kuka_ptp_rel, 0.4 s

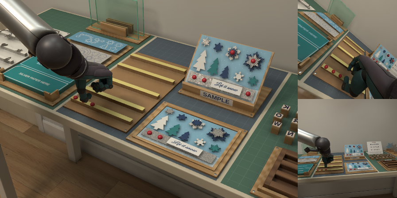R joints -6 90 -62 120 146 76 -110, 385 -278 43, 5 -2 -100, 93 -36 6, 9, tips 17 30 106, 18 64 108, 6 44 74, -10 40 66, -22 39 60. Torso joints 815. Base. Camera -425 -611 644, 80 18 -58, 21 -98 -2

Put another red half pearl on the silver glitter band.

PTP_REL {A1 -0.12, A2 3.04, A3 3.78, A4 -1.94, A5 4.57, A6 -1.49, A7 -1.45}
SET_torso({t1 -2.1})
